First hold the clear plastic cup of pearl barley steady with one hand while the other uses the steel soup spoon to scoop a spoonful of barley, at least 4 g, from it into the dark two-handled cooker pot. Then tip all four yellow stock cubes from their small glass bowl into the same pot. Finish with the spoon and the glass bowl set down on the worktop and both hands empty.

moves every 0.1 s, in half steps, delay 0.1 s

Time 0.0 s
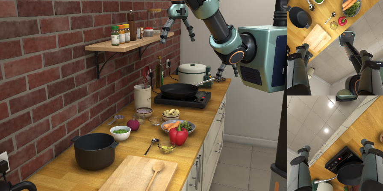C516 R635606722500600500408500460126t500425646i512574647m488574647e665573652 L537529575500600500592500539126t500575645i512426647m488426647e542482497

R503498498 L503498498
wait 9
R502504499 L503504498
R502518499e498516501 L503518498e499518503
R502536496e500536500 L503536498e499534503
R502546496e500544500 L502546499e497546502
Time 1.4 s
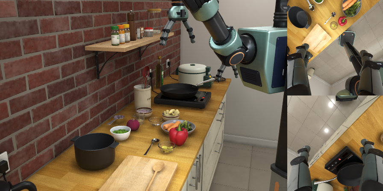C516 R635609722500600500408500461126t500425646i512574647m488574647e665575652 L537532575500600500592500540126t500575645i512426647m488426647e541484497

R502548499e500542500 L502548499e489548502
R502544499e500540500 L503544498e494544502
R502534499e499536503 L502534496e507534503
R503520498e498528504 L502520496e517520503
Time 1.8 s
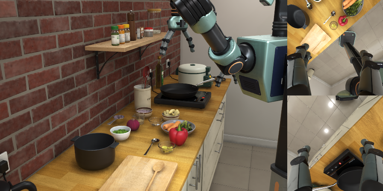C516 R635619722500600500408500460126t500425646i512574647m488574647e665584652 L537542575500600500592500539126t500575645i512426647m488426647e540494497

hold
hold
hold
hold
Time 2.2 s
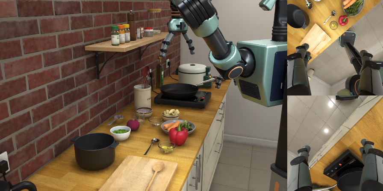C516 R635621722500600500408500460126t500425646i512574647m488574647e665588652 L537544575500600500592500539126t500575645i512426647m488426647e542497497

hold
hold
L504502502502500499500
L504504507503498498500
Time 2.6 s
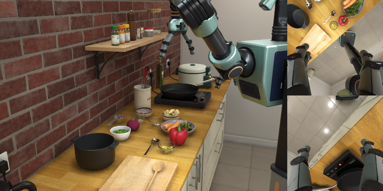C516 R635621722500600500408500460126t500425646i512574647m488574647e665588652 L537544575500600500592500539126t500575645i512426647m488426647e542497497

L504510514505498497500
L504514521507496493500
L506518527509494492500
L508522533509492489500
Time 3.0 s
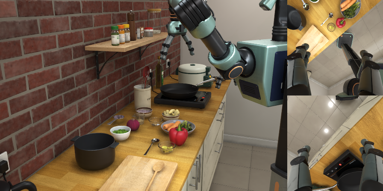C516 R635621721500600500408500460126t500425646i512574647m488574647e665588652 L537546579504600504591494542126t500575645i512426647m488426647e539499498

L512528540513492487500
L514530546515490483500
L516532549516488480500
L519534554516486477500
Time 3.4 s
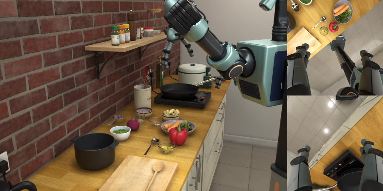C516 R635621722500600500408500460126t500425646i512574647m488574647e665588652 L539553589515598514586481546126t500575645i512426647m488426647e532502501

L524536558517484474500
L528536560516480470500
L532536563517478464500
L534534566518474462500
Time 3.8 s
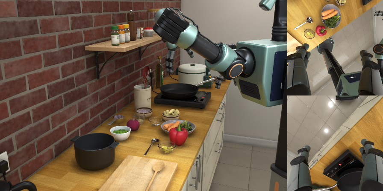C516 R635621722500600500408500460126t500425646i512574647m488574647e665588652 L544560602531591527574459554126t500575645i512426647m488426647e523510506

L536530565516472458500
L539528565514470452500
L539524563513468448500
L537520562511464445500
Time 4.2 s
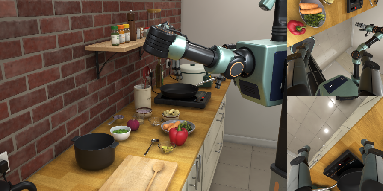C516 R635621722500600500408500460126t500425646i512574647m488574647e665588652 L552567617551574545544433560126t500575645i512426647m488426647e514524511

L533516560509462441500
L528512556507462438500
L522510555505460432500
L513508549503458428500
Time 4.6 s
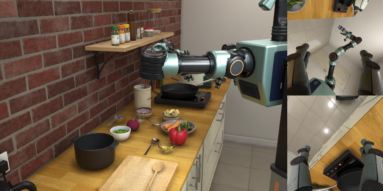C516 R635621721500600500408500460126t500425646i512574647m488574647e665588652 L558570631563544564494421561126t500575645i512426647m488426647e508545515

L503506544499456426500e507600500
L489506538497456420500
L472504533493452406500
L451502528483452391500
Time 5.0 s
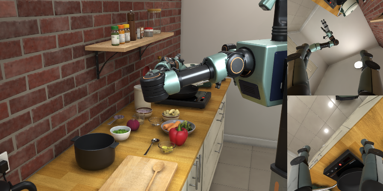C516 R635621722500600500408500460126t500425646i512574647m488574647e665588652 L557571642554510583434443549126t500575645i512426647m488426647e509566515

L435500524473456381500
L426504518469464379500
L423510515469470381500
L427518510472472389500
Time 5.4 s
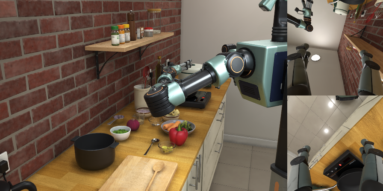C516 R635621722500600500408500460126t500425646i512574647m488574647e665589652 L541571647526491596407525527126t500575645i512426647m488426647e514579512

L431530505472474393500
L435538503473474395500
L438548498474472397500
L445556493476472398500
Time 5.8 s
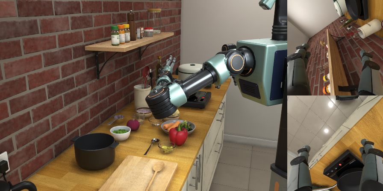C516 R635621721500600500408500460126t500425646i512574647m488574647e665588652 L526579649502500600452588501126t500575645i512426647m488426647e515581512

L455560489476472403500
L463564484478472409500
L472566480478470413500
L479568476478470416500
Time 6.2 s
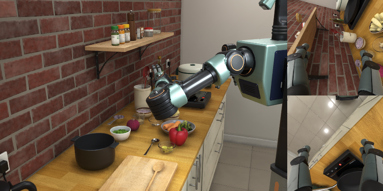C516 R635621722500600500408500460126t500425646i512574647m488574647e665588652 L516593648488520597521596483126t500575645i512426647m488426647e516582511

L488566474477470419500
L496562472479472425500
L503558472480472434500
L506554469479474440500
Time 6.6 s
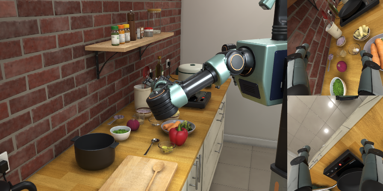C516 R635621722500600500408500460126t500425646i512574647m488574647e665588652 L513608643486542590573565481126t500575645i512426647m488426647e516582511

L510548472481476443500
L513542472482476447500
L516538473481478453500
L518532473482482459500
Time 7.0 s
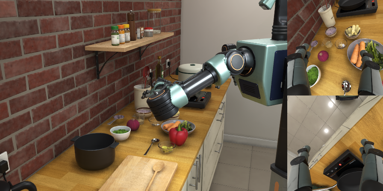C516 R635621721500600500408500460126t500425646i512574647m488574647e665588652 L515619637491558581596528491126t500575645i512426647m488426647e517582510

L518526476486484464500
L516522480487486470500
L515516483489488476500
L512510485492490481500
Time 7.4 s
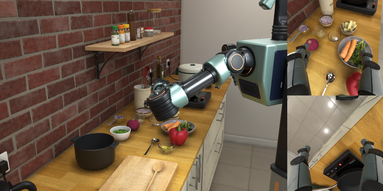C516 R635621721500600500408500460126t500425646i512574647m488574647e665588652 L519626633498567574600502500126t500575645i512426647m488426647e517582510

L510506486494492487500
L506504491494496492500
hold
L503498498
